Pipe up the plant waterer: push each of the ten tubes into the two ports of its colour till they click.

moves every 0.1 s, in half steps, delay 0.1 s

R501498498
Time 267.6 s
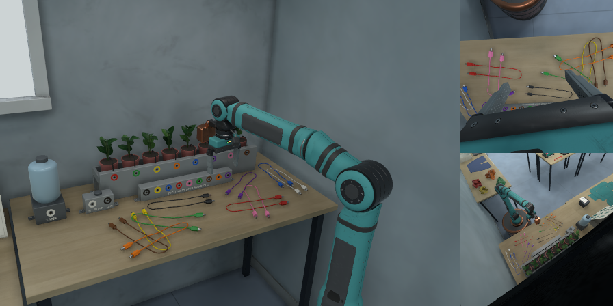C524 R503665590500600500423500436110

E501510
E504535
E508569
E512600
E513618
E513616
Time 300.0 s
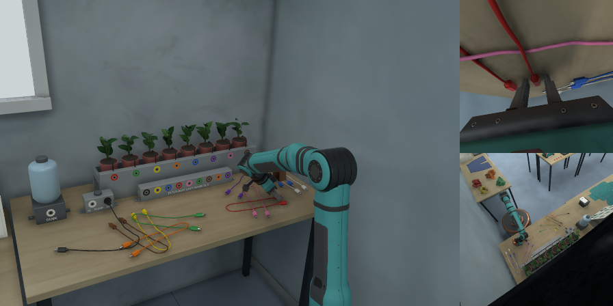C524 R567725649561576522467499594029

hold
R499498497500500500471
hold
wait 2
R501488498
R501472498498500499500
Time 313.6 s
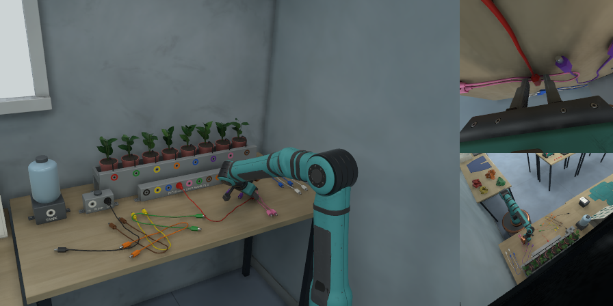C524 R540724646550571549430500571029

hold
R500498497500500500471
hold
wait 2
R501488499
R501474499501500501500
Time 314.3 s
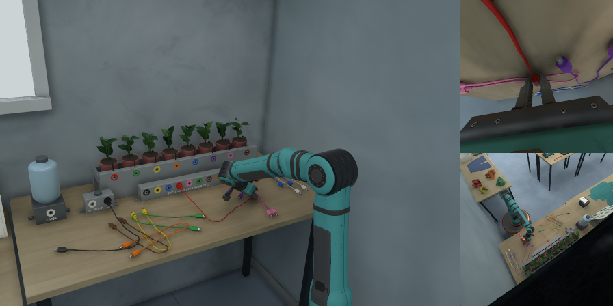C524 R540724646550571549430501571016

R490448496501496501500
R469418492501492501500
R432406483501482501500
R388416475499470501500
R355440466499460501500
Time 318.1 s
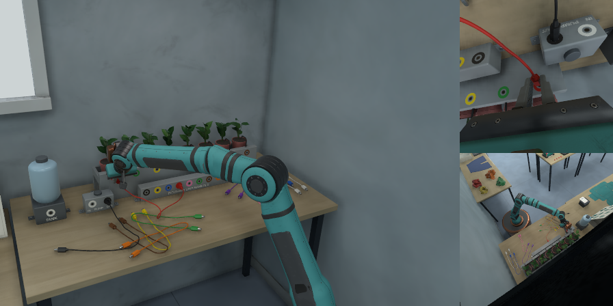C524 R395700623468576556413500450016

R497498505
R493500512
R490502517
R489500519
R489500524502500501500
R489498528503500502500
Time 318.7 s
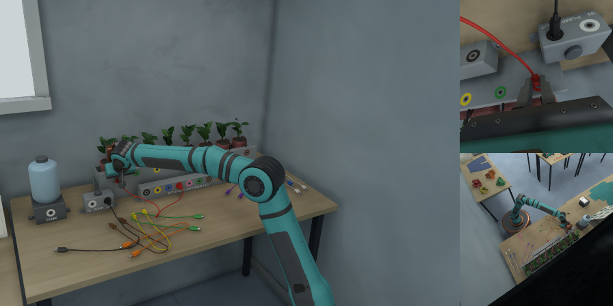C524 R394700626468577556413500450016

R488500532505500503500
R487500534507500504500
R489502531
hold
R493500517502500504500
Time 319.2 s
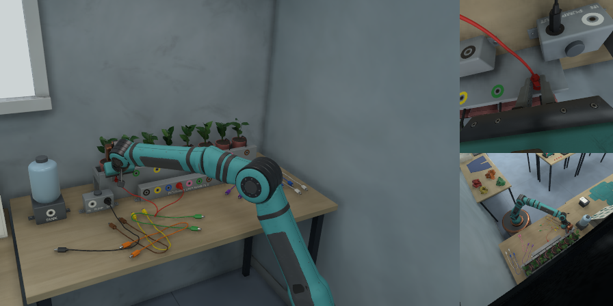C524 R392700628469576556413501450016

R498498503499500502500
R501496498
hold
hold
hold
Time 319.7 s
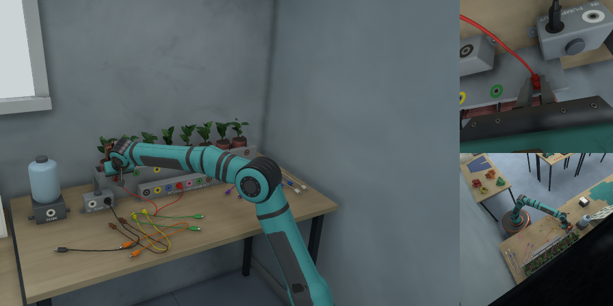C524 R392700628468577556413500450016

R503496499
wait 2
R504496498500500500500
R504496498500500500540
R504496498500500500540
R504494498500500500540
R503496499500500500540
R502496501500500500540
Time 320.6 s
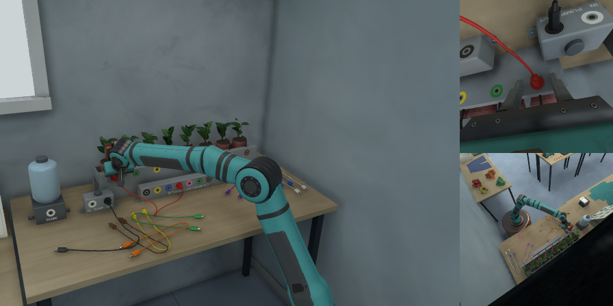C524 R392700628468577556413500450060

R502498501500500500529
hold
hold
R505492496
R508482491
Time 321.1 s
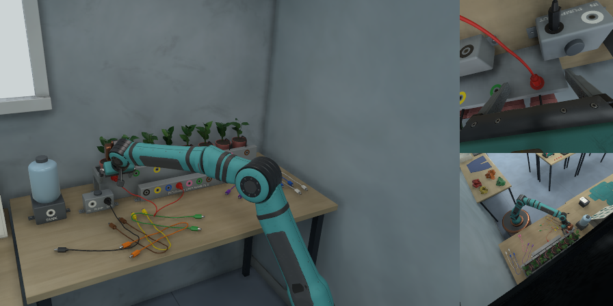C524 R392700628468577556413500450110

R522466478
R548442465500498500500
R580426453500496500500
R615422455500494500500
R642430462498494499500
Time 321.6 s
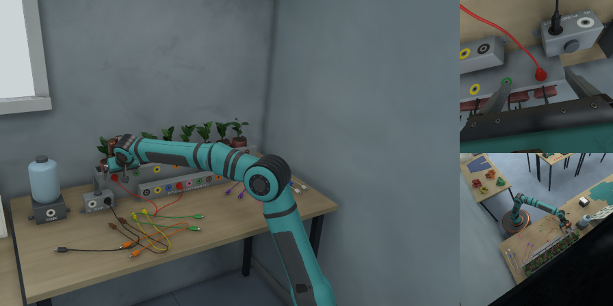C524 R397694624468577556414500450110

R658442473498494499500
R667450479497492498500
R669454482497492498500
R669456484497492498500
R668456483497492498500
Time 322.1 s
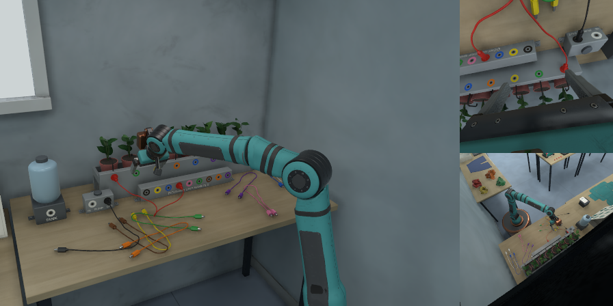C524 R430681618465577553417500445110

R670456483497492498500
R671456484497492498500
R671456483497492498500
R670456482498492499500
R669456483498492499500
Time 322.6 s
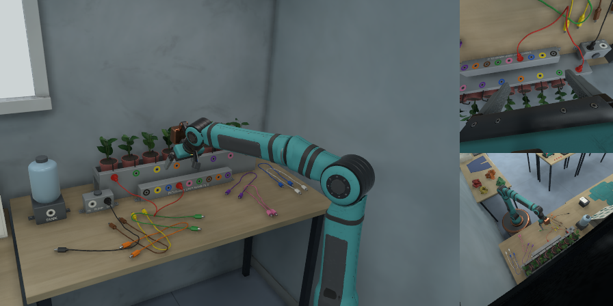C524 R463673615463579549420500440110

R669456482498492499500
R669456482497494498500
R669456481498494496500
R664456481498494496500
R657458482498492496500
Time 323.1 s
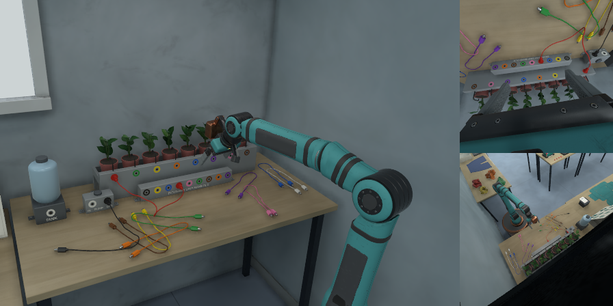C524 R496665611461580546423500436110

R638464485
R607472489498494499500
R573480492
hold
hold
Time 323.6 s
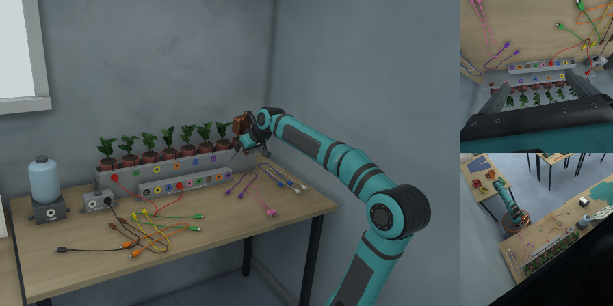C524 R519659609460580544426500433110

hold
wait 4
R501498496
hold
hold
hold
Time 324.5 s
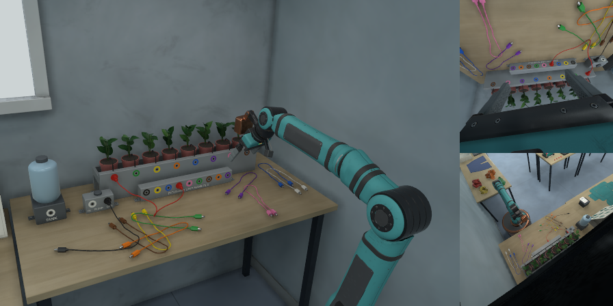C524 R520659609460581544426500433110

hold
R500506506500490500460
R499516516500476500460
R498536531501452501460
R499552547501432501460
R500566557501416501472
